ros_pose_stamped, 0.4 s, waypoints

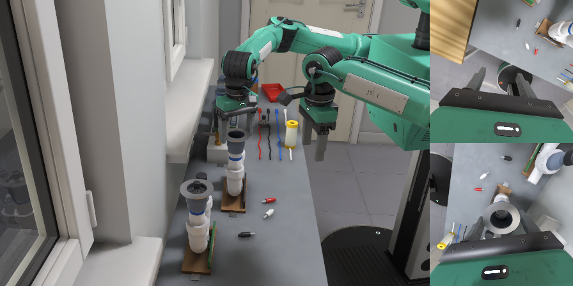R 663 113 247, 0 -1 -100, 94 35 0, 78. L 521 323 310, -1 0 -100, 2 -100 0, 70. Base. Camera 909 1187 828, -15 -86 -48, -99 17 1
right_pose: {position: {x: 0.6634, y: 0.1126, z: 0.2471}, orientation: {x: 0.570, y: 0.821, z: -0.002, w: 0.002}}
right_gripper: {position: 0.0780}
left_pose: {position: {x: 0.5213, y: 0.3226, z: 0.3096}, orientation: {x: -1.000, y: -0.010, z: 0.004, w: 0.001}}
left_gripper: {position: 0.0704}
base: {forward: 0.0000, left: 0.0000, turn_left: 0.000}

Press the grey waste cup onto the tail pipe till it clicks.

right_pose: {position: {x: 0.6630, y: 0.1126, z: 0.2316}, orientation: {x: 0.571, y: 0.821, z: -0.002, w: 0.003}}
right_gripper: {position: 0.0640}
left_pose: {position: {x: 0.5210, y: 0.3226, z: 0.3098}, orientation: {x: -1.000, y: -0.010, z: 0.004, w: 0.001}}
